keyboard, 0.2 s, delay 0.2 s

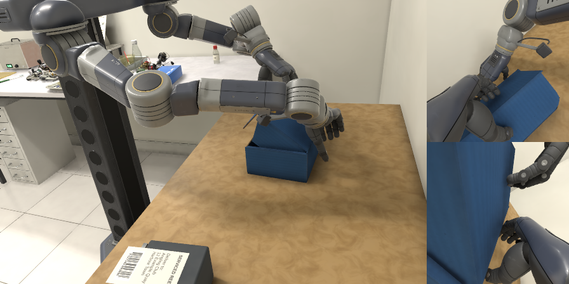R 233 428 732, 32 94 6, 30 -16 94, 65, tips 15 6 124, 21 87 126, 4 87 125, -12 87 122, -28 89 109. L 125 333 822, -11 98 -18, -76 3 65, 66, tips 16 -5 124, 21 -86 125, 4 -86 125, -12 -87 121, -28 -89 109. Base. Camera 1246, -6 46 88, 99 12 0

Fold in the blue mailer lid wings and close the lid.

L> d2 f4 k2 l4 x7 thumb 0 2 0 index 0 3 0 middle 0 3 0 ring 0 3 0 little 0 4 0
